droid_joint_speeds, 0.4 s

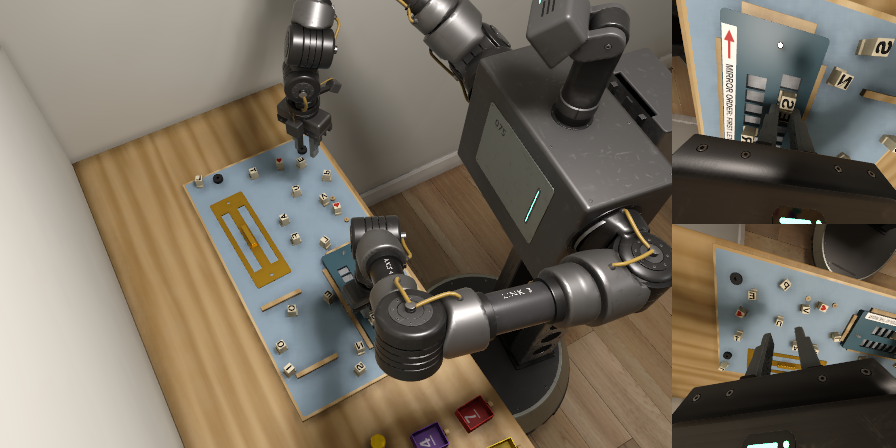R joints -45 138 38 129 -56 14 131, 421 -330 991, 0 0 -100, -58 81 0, 31. L joints 97 2 -111 112 -68 -1 116, 409 32 864, 0 0 -100, 99 15 0, 16. Torso joints 717. Base. Camera 655 539 2061, -18 -51 -84, -94 34 -1

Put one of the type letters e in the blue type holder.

[0.00, 0.00, 0.00, 0.00, 0.00, 0.00, 0.00, 0.72, 0.00, 0.00, 0.00, 0.00, 0.00, 0.00, 0.00, 0.72, 0.000, 0.000, 0.000, 0.000]
